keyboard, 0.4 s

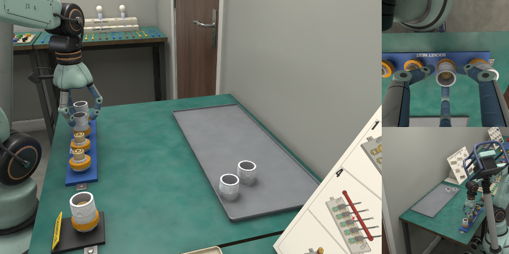R -301 366 767, -1 100 0, 26 0 97, 48, tips 0 -32 147, 27 16 146, -28 16 147. Base. Camera 444, 0 46 89, 100 0 0

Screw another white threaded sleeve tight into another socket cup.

> d1 w1 i1 q47 x1
